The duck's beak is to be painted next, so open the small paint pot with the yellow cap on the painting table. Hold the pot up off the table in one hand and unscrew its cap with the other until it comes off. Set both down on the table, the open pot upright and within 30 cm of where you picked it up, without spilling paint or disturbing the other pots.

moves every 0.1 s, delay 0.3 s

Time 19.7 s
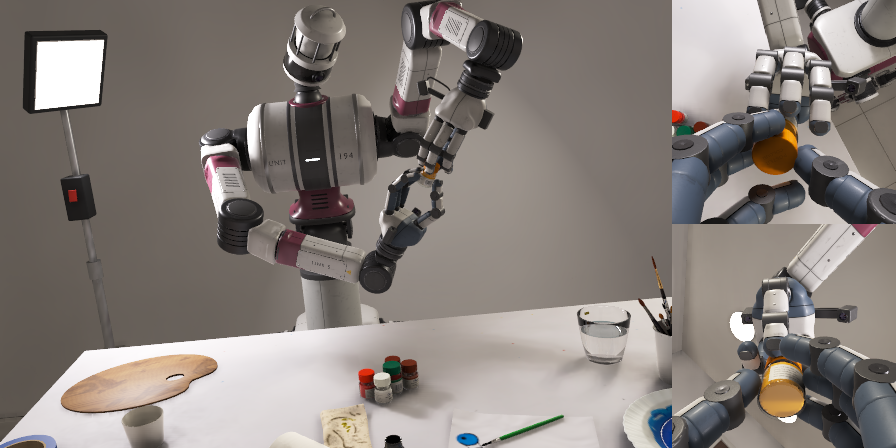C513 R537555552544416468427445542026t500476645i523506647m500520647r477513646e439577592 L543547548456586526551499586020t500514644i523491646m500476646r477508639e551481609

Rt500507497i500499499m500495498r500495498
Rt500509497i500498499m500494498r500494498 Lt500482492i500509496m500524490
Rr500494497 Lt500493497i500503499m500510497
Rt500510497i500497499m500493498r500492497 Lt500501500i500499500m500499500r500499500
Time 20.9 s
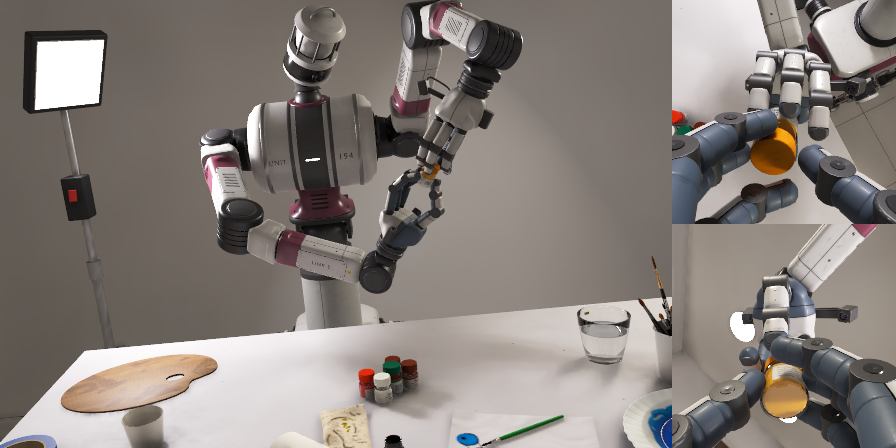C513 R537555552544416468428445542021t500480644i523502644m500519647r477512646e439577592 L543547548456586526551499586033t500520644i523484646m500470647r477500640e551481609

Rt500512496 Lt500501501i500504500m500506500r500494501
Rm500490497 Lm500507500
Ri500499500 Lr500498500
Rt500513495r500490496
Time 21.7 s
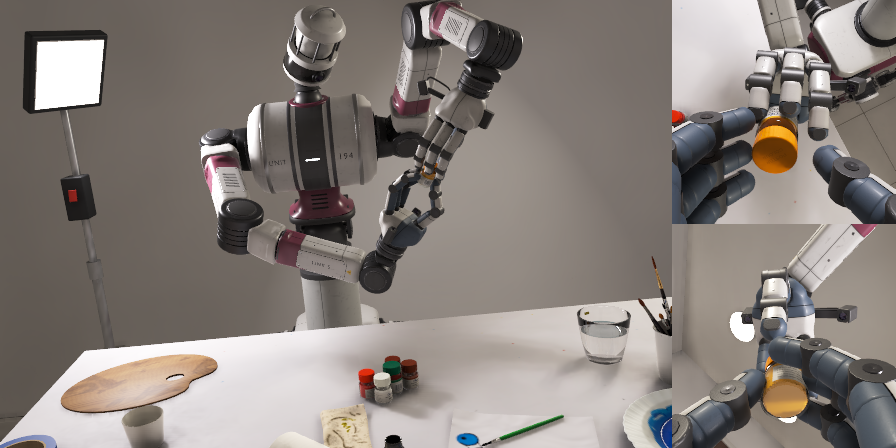C513 R537555552544416468427445542021t500480644i523500643m500519647r477512647e439577592 L543547548456586526551499586037t500528645i523473646m500473647r477474647e551481609

L498501497487531511500
L498501496486533513500
L497500496485533513500
L497500496485532513500
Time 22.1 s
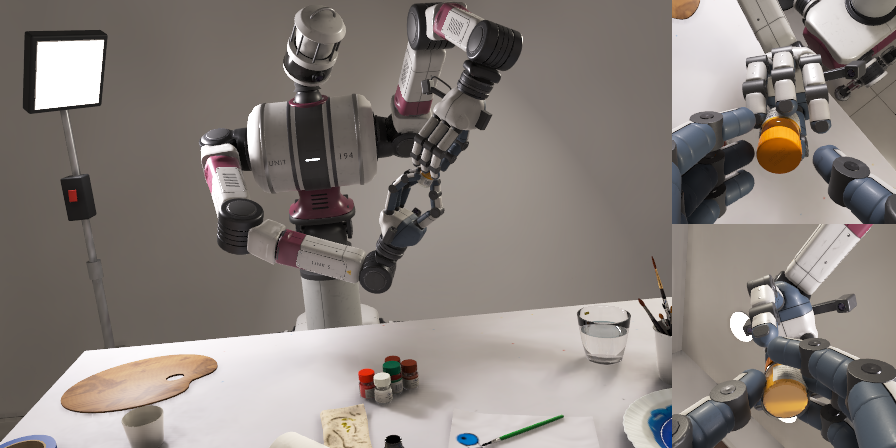C513 R537555552544416468427445542021t500480644i523500643m500519647r477512647e439577592 L542547547456585528570513570037t500528645i523473646m500473647r477474646e555482608

L498499497488526510500
L499500499492517507500
L499500500496508504500
hold
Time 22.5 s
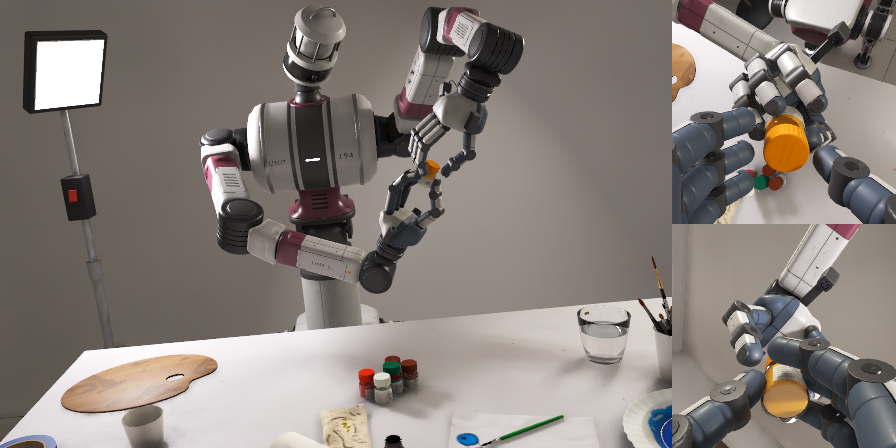C513 R537555552544416468428445542021t500480644i523500643m500519647r477512647e439577592 L541547546455584531589539524037t500528645i523473646m500473647r477474646e561486606

hold
Lt500496500i500503500m500504500r500503500
L501501500t500494500i500505500m500506500r500505500
hold
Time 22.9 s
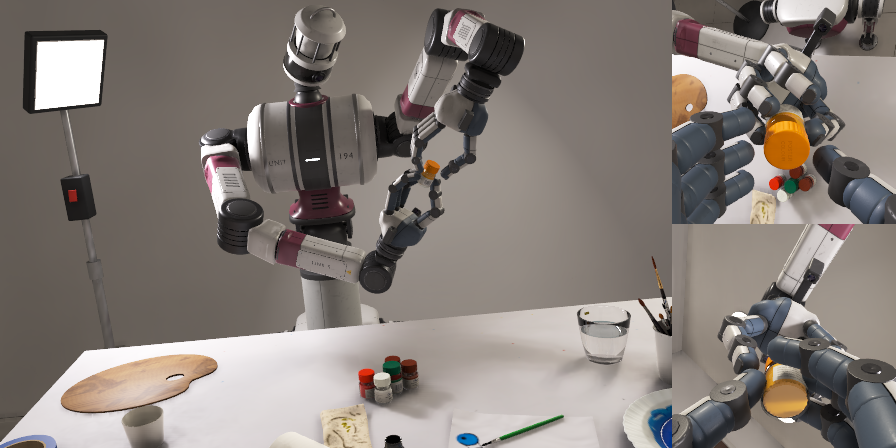C513 R537555552544416468427445542021t500480644i523500643m500519647r477512647e439577592 L541547545455583532589546506037t500528645i523473646m500473647r477474646e562487605

Lt500494500i500505500m500506500r500505500
Lt500494500i500505500m500506500r500505500
Rt500512496m500489496 Lt500494500i500505500m500506500r500505500
Lt500499499i500505500m500501499r500505500
Lt500500499i500505500m500500499r500505500
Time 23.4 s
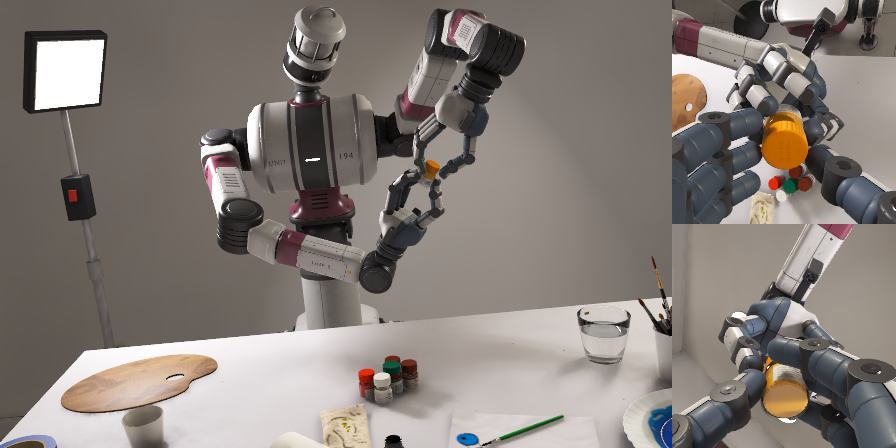C513 R537555552544416468427445542021t500480644i523500643m500519647r477512647e439577592 L541547545454583532589546507025t500522645i523478646m500479647r477479646e563488605

Li500505500r500505500
Li500502500r500505500
Li500499500r500505500
Lr500505500
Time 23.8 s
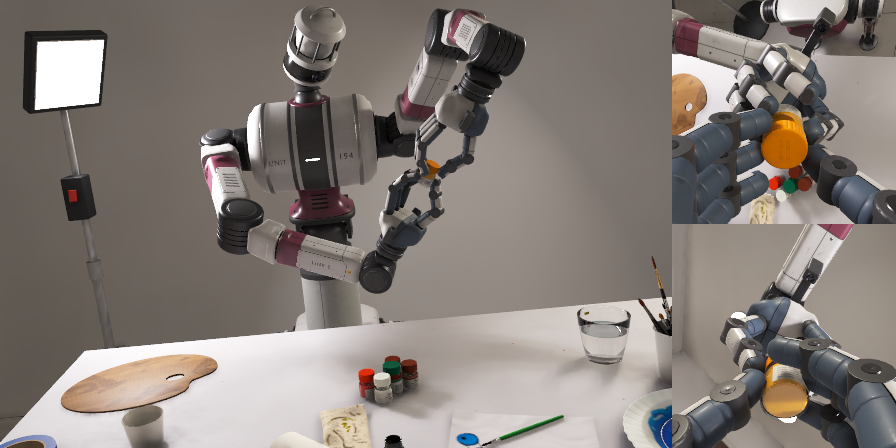C513 R537555552544416468427445542021t500480644i523500643m500519647r477512646e439577592 L541547545454583532589546507022t500521645i523484647m500480647r477485646e563488605

Lr500505500
Lr500505500
Lt500498499i500502499m500502499r500501499
Lt500493498i500505499m500504499r500502499
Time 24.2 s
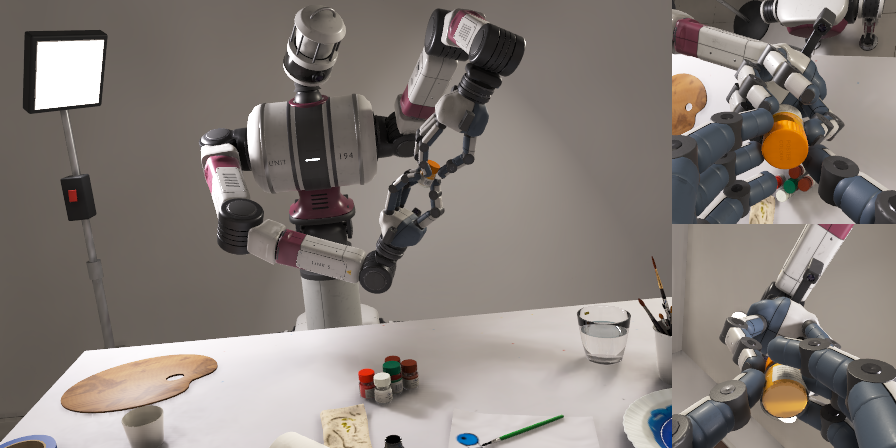C513 R537555552544416468427445542021t500480644i523500643m500519647r477512646e439577592 L541547545454583532589546507023t500521645i523484647m500480647r477490647e563488605

Lt500492498m500505499r500502499
Lt500491497i500505499r500502499
Lt500490497i500506498m500506498r500502499
Lr500502499
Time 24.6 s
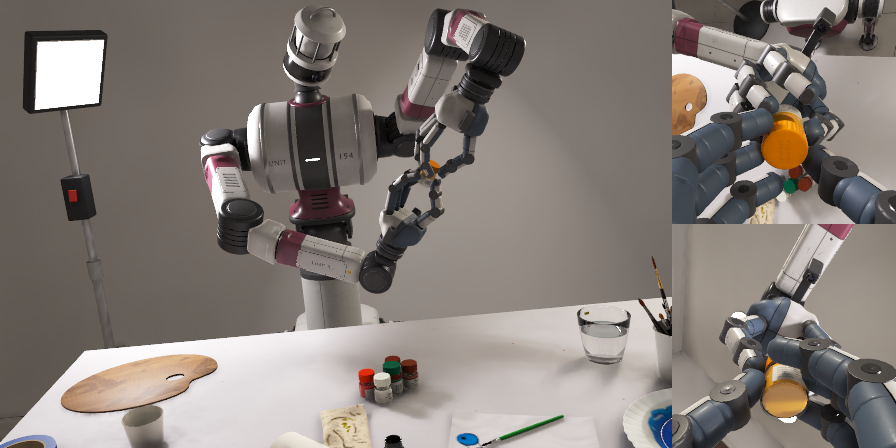C513 R537555552544416468427445542021t500480644i523500643m500519646r477512646e439577592 L541548545454583532589546507021t500519644i523485647m500481646r477494646e563488605

Lt500490497i500507498m500508498r500503499
Rt500515494i500499499m500488495r500488495 Lt500488495i500509497m500509497r500503499
Rt500525488i500494496m500483493r500483492 Lt500480491i500513495m500513496r500507497
Rt500528486i500492496m500481492r500481491 Lt500476488i500515494m500516494r500508496
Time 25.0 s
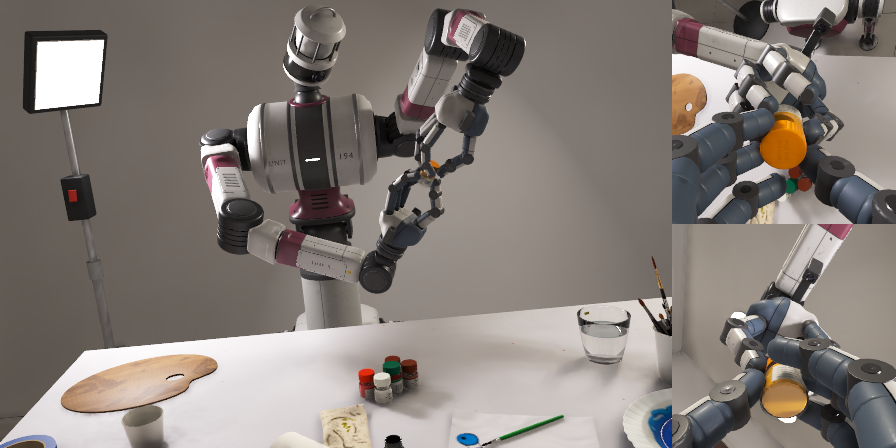C513 R537555552544416468427446542021t500480644i523500643m500518646r477512646e439577592 L541548545454583532589546507019t500518644i523485647m500481647r477496645e563488605

Rt500528486i500493497m500480492r500481491 Lt500476488i500516493m500517494r500507496
Lt500474486i500518492m500519493r500506497
Rr500480491 Lt500472484i500520491m500520492
Lt500472485
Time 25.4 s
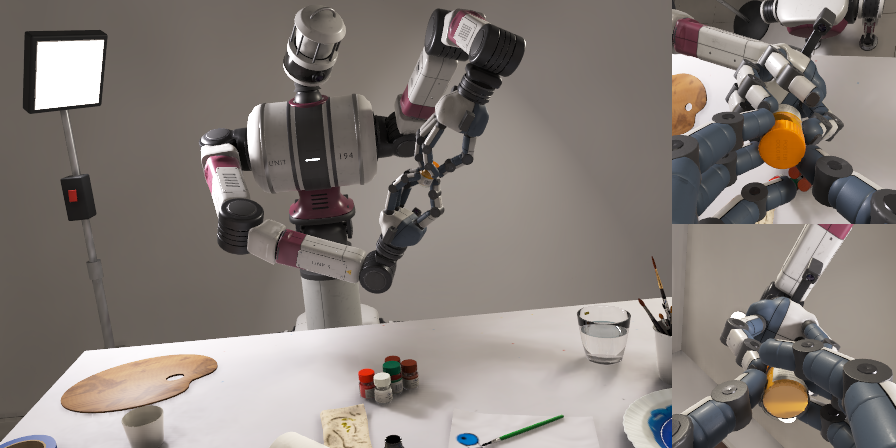C513 R537555552544416468427446542020t500481644i523494640m500519646r477512646e439577592 L541548545454583532589546507017t500516644i523485647m500481647r477504642e563488605

L500499500502496498500
L501499500505491496500t500473485
L501499500506489495500
L501500500506489495500
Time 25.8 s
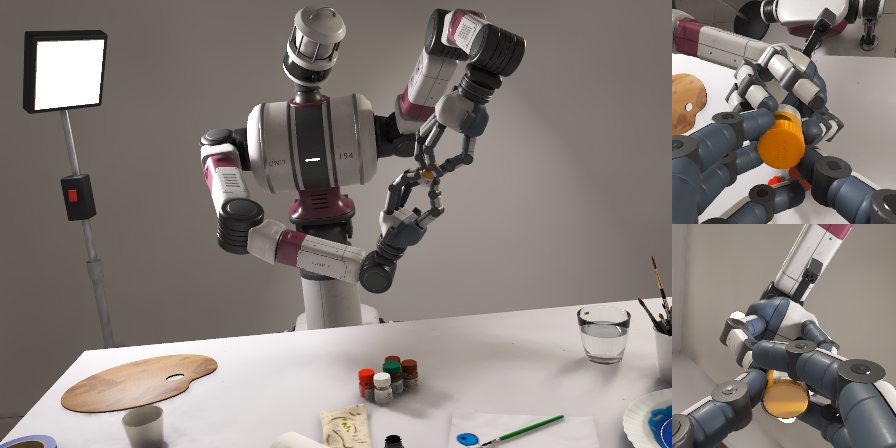C513 R537555552544416468427446542020t500481644i523491639m500519646r477512646e439577592 L541548545454583532589546508017t500515643i523485647m500481647r477508639e563488605

L501500501506489495500e492498499
R500501500500500501500 L501499501507488495500
L500499500507488495500
L501499500506488495500
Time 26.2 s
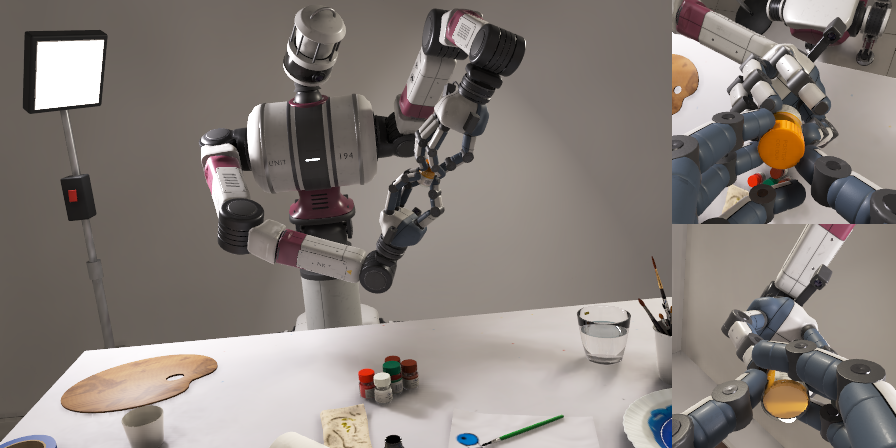C513 R537555552544416468427446542020t500482644i523491639m500519646r477511646e439577592 L541548546455583532589538525017t500515643i523485647m500481647r477508639e561487605

L501500501506488495500
L501500501507487495500
L501500500507487495500
Rt500526487m500478491 L501499500507488495500
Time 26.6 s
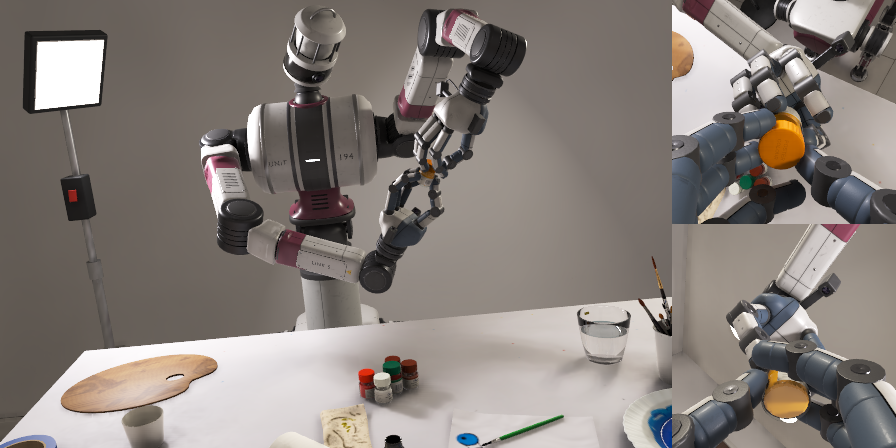C513 R537555552544416468427446541020t500482644i523491639m500519646r477511646e439577592 L542548546455583532585530543017t500515643i523486646m500481647r477508639e559487605

L500499501505492496500
L499499500502496498500
L500499500
hold
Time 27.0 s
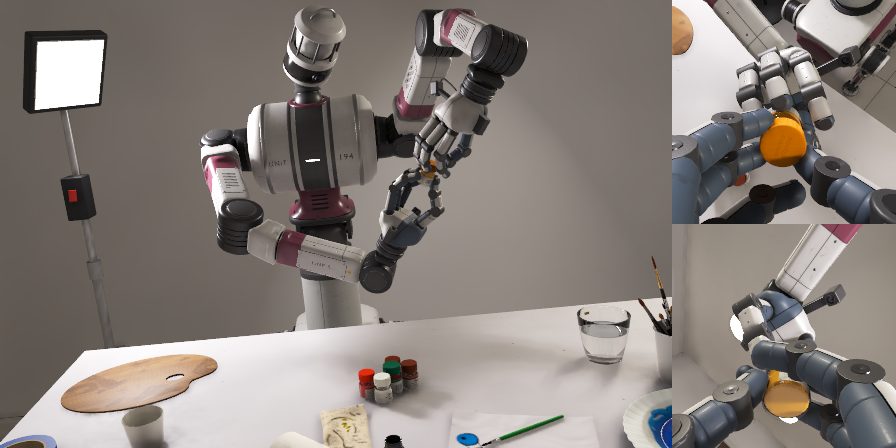C513 R537555552544416468427446541020t500482644i523491639m500519646r477511646e439577592 L542548546455583532578520559015t500515643i523485647m500483646r477508639e557486605

hold
Lt500474487i500521491
hold
L500498500
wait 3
L500499500504493497500
L500499501506489495500i500522490
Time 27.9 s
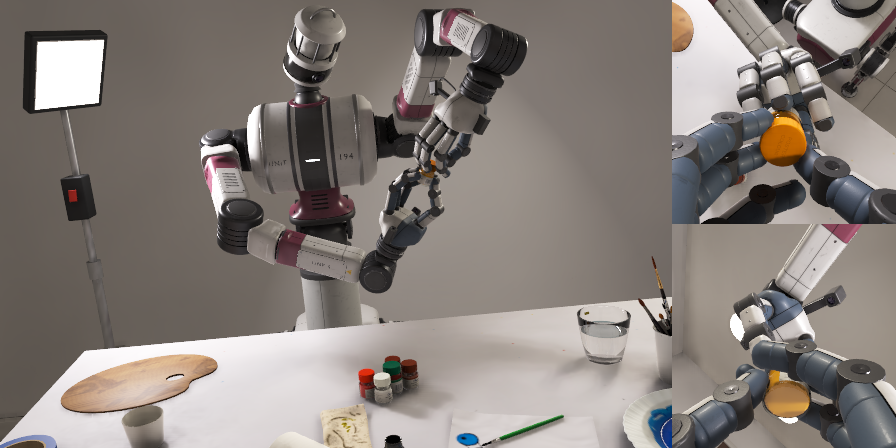C513 R537555552544416468426446541020t500482644i523491639m500520646r477512646e439577592 L542548546455583532578520559014t500515644i523485647m500483646r477508639e557486605

L500499501507487495500
Rt500524488m500474490r500483491 L501499501507488495500
L501499500504492497500
hold
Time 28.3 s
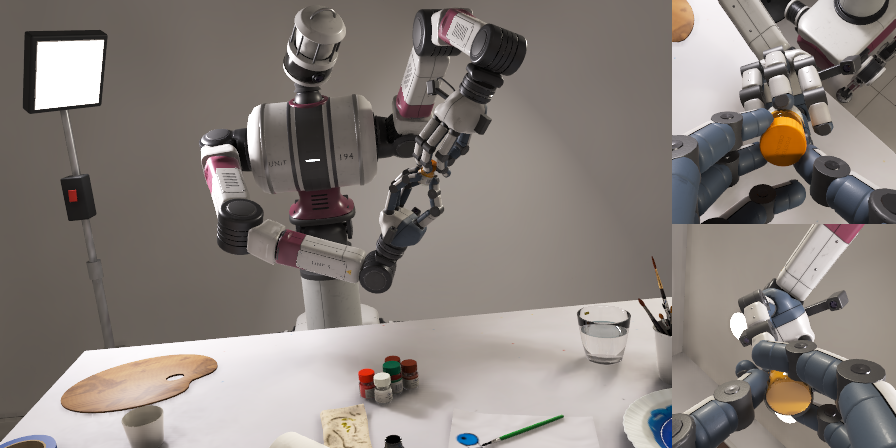C513 R537555552544416468427446541021t500483644i523491639m500521647r477509646e439577592 L542547546455583532573513567014t500515644i523484647m500483646r477508639e556486605

hold
R500500500500500500500
hold
hold
